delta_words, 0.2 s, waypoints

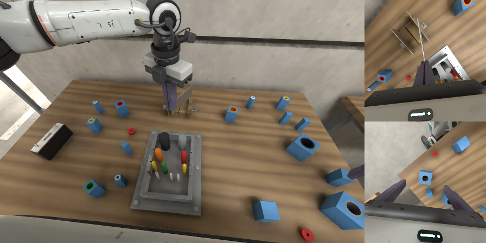R 431 330 61, 0 100 0, -63 0 77, 128. L -38 359 354, 0 100 0, 81 0 -59, 2. Base. Head 5 52. Camera 486, 0 78 62, 100 0 0

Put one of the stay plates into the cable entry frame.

R right 0 L left 9 up 5 near 19 cw 10 close 2 B500500500
